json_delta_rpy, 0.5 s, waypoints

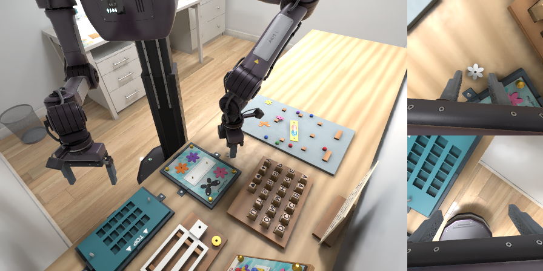R 519 -104 110, 17 -6 -98, -1 -100 6, 110. L 358 310 33, 0 0 -100, 99 15 0, 42. Base. Camera 876 243 646, -69 -4 -72, 0 100 -5

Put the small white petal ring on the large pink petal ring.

{"right": {"position": {"x": 0.0, "y": 0.1, "z": 0.0}}, "left": {"position": {"x": 0.2, "y": 0.3, "z": -20.1}, "rotation": {"roll": 0.0, "pitch": -0.1, "yaw": 0.0}}, "base": {"forward": 0.1, "left": -0.1, "turn_left": 0.0}}
